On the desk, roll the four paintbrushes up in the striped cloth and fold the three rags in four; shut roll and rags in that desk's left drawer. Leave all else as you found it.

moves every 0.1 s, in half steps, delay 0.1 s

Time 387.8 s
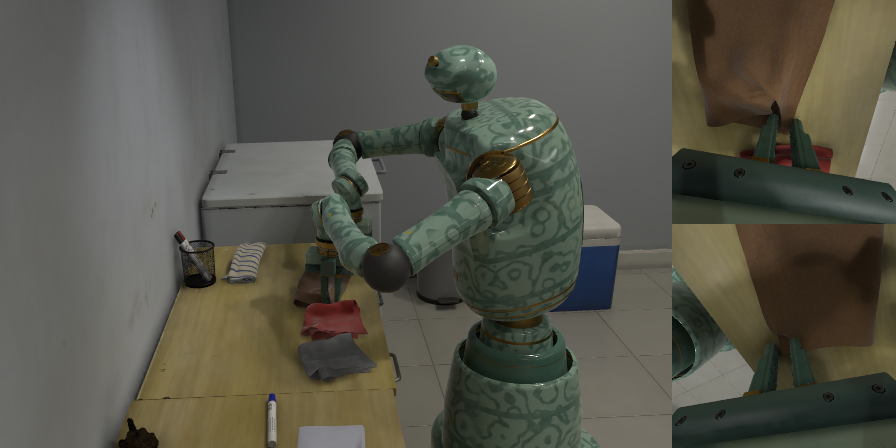C520 R505687683497600500402497519017e508624755 L493688631497600501598503480017e520637563

R506484499 L509484499500500496500
R503472498500500500503 L504472500499500498503
R504466500e497482499 L503466498
R503464501 L503466498
R501460506 L502460496
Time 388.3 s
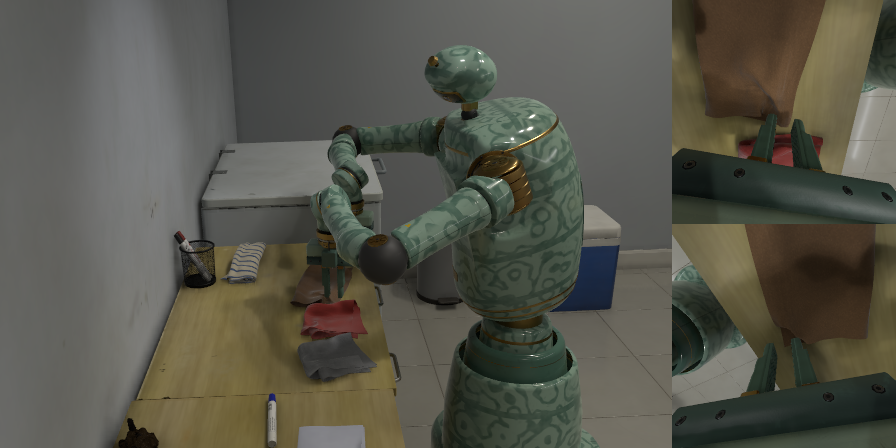C520 R507681683499600500402499519020e507621755 L494682631500600500598500480020e519633563

R501454509 L502456492
R502454511 L503454489
R502458511 L500458488
R501474506 L500474493
L501490497
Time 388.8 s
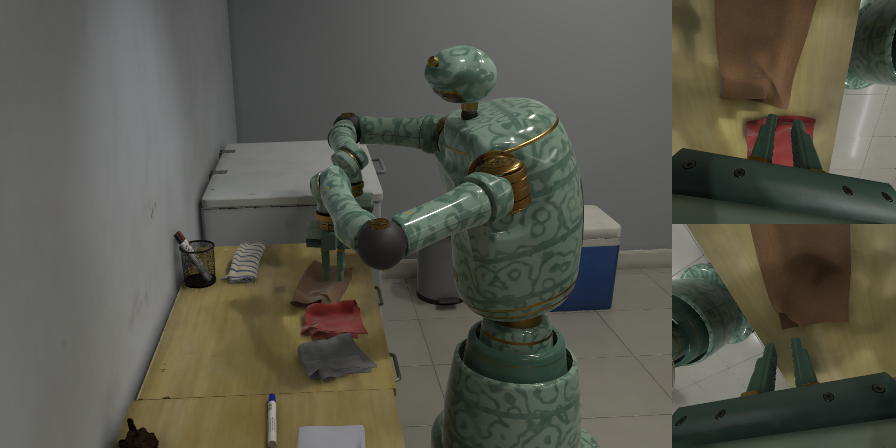C520 R507670685499600500402499519020e508612758 L494670628499600500598501480020e518625560

hold
hold
R488494515500498500505 L500500512500484500503
R475490527500496500510 L498500523500470500506e488498519
R471490532499494498500 L493500528500464500500e486498523
